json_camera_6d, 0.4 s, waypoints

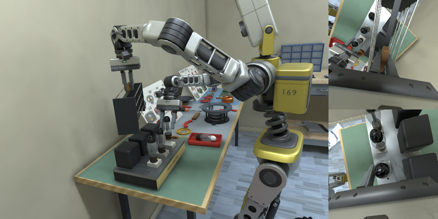R 13 76 1005, -11 99 -13, -91 -5 41, 43. L -145 -90 898, 9 95 31, -100 9 2, 14. Base. Camera 556, -9 -95 -31
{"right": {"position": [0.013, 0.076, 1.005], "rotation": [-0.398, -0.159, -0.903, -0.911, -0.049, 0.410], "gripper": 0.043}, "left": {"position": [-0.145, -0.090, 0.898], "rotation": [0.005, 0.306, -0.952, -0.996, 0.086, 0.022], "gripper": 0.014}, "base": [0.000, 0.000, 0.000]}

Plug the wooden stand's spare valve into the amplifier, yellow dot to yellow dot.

{"right": {"position": [0.016, 0.085, 1.007], "rotation": [-0.406, -0.171, -0.898, -0.906, -0.056, 0.420], "gripper": 0.033}, "left": {"position": [-0.145, -0.091, 0.897], "rotation": [0.005, 0.306, -0.952, -0.996, 0.086, 0.022], "gripper": 0.000}, "base": [0.000, 0.000, 0.000]}
